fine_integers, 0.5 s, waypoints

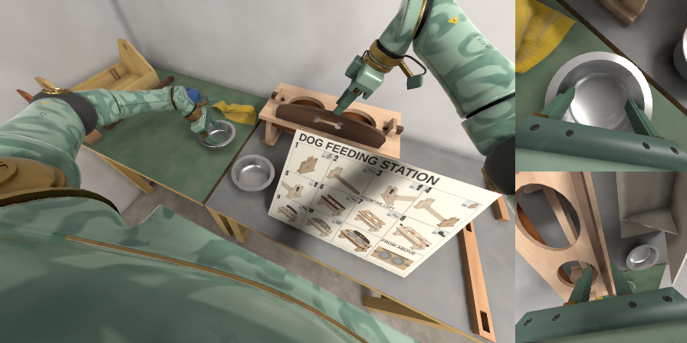R 595 -1 268, 0 26 -96, -100 0 0, 34. L 526 411 34, 25 -43 -87, -87 -50 0, 90. Base. Camera 124 30 574, 48 23 -84, 43 -90 0
59495,-76,26763,-20836,20746,2807,3381,52576,41131,3435,24306,-14053,6464,9040,0,0,0

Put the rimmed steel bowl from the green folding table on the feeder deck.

59484,-82,26767,-20853,20753,2829,3381,52499,41109,5032,24309,-14048,6468,9343,-7,-2,-5
